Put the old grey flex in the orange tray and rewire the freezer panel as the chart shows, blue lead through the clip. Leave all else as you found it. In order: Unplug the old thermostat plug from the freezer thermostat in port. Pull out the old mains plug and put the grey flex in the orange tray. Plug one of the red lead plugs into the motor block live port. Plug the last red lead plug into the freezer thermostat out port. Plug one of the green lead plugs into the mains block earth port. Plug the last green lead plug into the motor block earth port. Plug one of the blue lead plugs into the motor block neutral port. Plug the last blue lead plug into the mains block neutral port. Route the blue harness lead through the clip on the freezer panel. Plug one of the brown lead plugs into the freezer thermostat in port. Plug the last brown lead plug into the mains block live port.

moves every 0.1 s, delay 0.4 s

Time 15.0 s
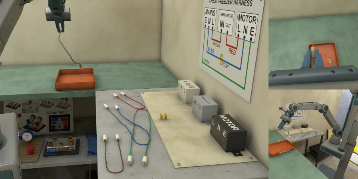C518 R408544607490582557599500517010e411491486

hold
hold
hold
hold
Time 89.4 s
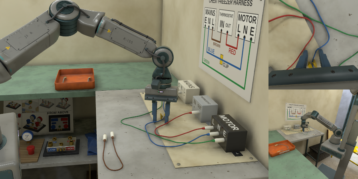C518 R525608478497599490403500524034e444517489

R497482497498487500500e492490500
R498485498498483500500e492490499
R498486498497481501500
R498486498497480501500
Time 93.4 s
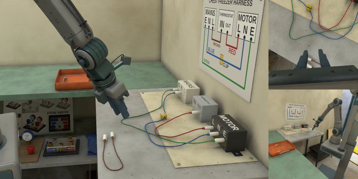C518 R491589452531590532571500430030e419468423

R491501492502479499500
R492504495502480499500
R494507498502480499500
R497511501503480500500
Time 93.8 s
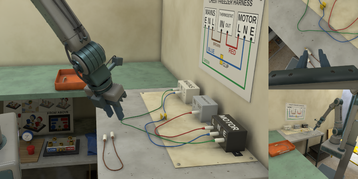C518 R487589449522588543589500454030e419468420

R499512502503480500500
R499513503503480500500
R499512504502481500500
R500511504502484500500
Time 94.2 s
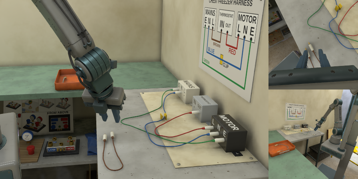C518 R484591448510586550598500481030e426470417

R500508503502488500500
R500505501501493500500
hold
hold
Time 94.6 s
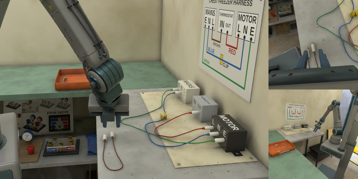C518 R484596449496584554600500508030e435475414

hold
R501505503
R502510506
R503516509500499500500
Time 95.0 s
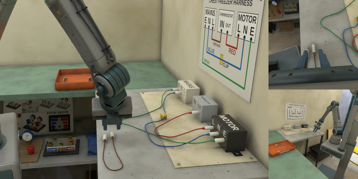C518 R484597450492583555599500514030e438476414

R504518510
R503517508
R501513504
R500507501
hold
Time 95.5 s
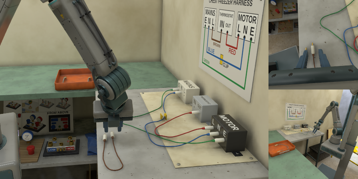C518 R485602452492583555599500514030e443480414

hold
R500499499500500500470
hold
hold
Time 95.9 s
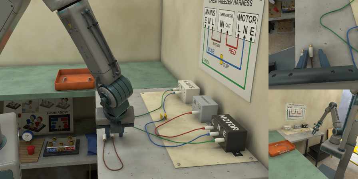C518 R485607454492583555599500514030e446482413

hold
R500499501
R502492502500501500500
R504483503500504500500
